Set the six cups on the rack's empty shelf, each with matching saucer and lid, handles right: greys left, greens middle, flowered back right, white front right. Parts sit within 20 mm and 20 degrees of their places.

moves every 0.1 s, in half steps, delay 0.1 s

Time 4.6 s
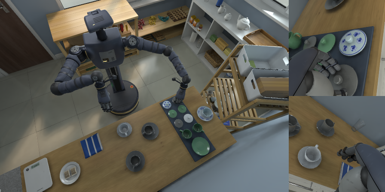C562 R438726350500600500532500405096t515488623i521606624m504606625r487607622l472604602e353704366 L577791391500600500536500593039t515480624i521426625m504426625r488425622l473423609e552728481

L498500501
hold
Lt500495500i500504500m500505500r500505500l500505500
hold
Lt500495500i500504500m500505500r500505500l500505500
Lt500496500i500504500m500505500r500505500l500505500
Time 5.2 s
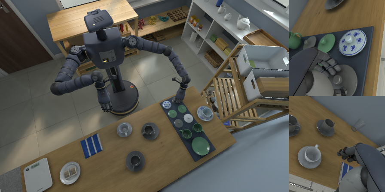C562 R438726350500600500532500405096t515488623i521606624m504606625r487607622l472604602e353704366 L576791392501600500536500593031t515476624i521429625m504430625r488429622l472428609e552728481

Lt500496500i500504500m500505500r500505500l500505500
Lt500496500i500504500m500505500r500505500l500505500
Lt500495500i500504500m500505500r500505500l500505500
Lt500496500i500504500m500505500r500505500l500505500
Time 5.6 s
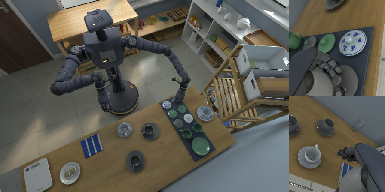C562 R438726350500600500532500405096t515488623i521606624m504606625r487607622l472604602e353704366 L576791392501600500536500593021t515471624i521434625m504436625r488435622l472434609e552728481

L500500500t500496500i500504500m500505500r500505500l500505500
Lt500495500i500504500m500505500r500505500l500505500
Lt500500499i500504500m500501500r500505500l500505500
Lt500500499i500505500r500505500l500506500
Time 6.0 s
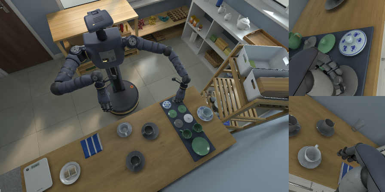C562 R438726350500600500532500405096t515488623i521606624m504606625r487607622l472604602e353704366 L576790391501600500536500593014t515469625i521439625m504440626r488441622l472440609e552728481

Li500505500m500499499r500505500l500506500
Li500505500r500505500
Lt500496499i500501499m500502499r500501500l501499500
Lt501490497i500503498m500503499
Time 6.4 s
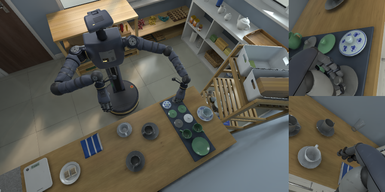C562 R438726350500600500532500405096t515488623i521606624m504606625r487607622l472604602e353704366 L576791391500600500536500593013t515469624i521443626m504439625r488448622l472446609e552728481

Lt501486496i500504497m500504499l500498500
Lt501490498i500504499
Lt500492498
hold
hold
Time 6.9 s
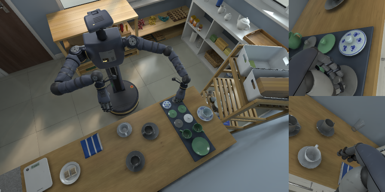C562 R438726350500600500532500405096t515488623i521606624m504606625r487607622l472604602e353704366 L576791392501600500536500593010t515467624i521443625m504440625r488446622l472444609e552728482

L500482500
L497460499
L483440496500498500500t501492498m500505499r500501500l500501500
L462430495500496500500
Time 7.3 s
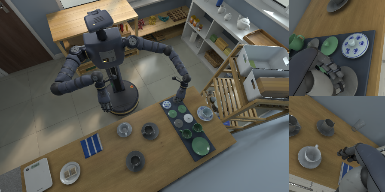C562 R438726350500600500532500405096t515488623i521606624m504606625r487607622l472604602e353704366 L576785391501600500536500593007t516465623i521445624m504439625r488446622l472444609e553727482

L434438496500494500500t500493498i499503499m501507497
L412458495501492502500t499492498m501507497
L400472494501492502500t499491497i500504498m501508496
L396478492500492500500i500503499e502480515
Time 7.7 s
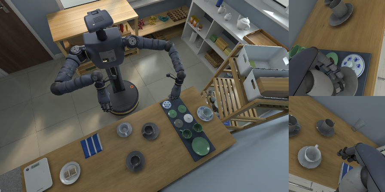C562 R438726350500600500532500405096t515488623i521606624m504606625r487607622l472604602e353704366 L557773390500600501531499595006t516464623i521447624m504440626r488447622l472445609e554720489

L395480490498492501500t499490497i500503499m500508497r500501500l500501500
L396480492498492501500
L394480493501492502500t498490497
L394480493501492502500i500503499m501509496
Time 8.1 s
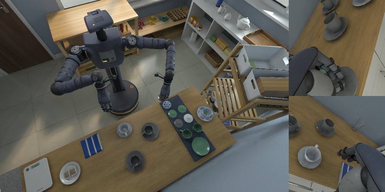C562 R438726350500600500532500405096t515488623i521606624m504606625r487607622l472604602e353704366 L537769388501600500526500597005t516463623i521447624m503440626r488448622l472446609e554718490

L396480492501490502500
L393480491499490503500
L393480491498492501500
L399480492500492500500t498490497m501510496
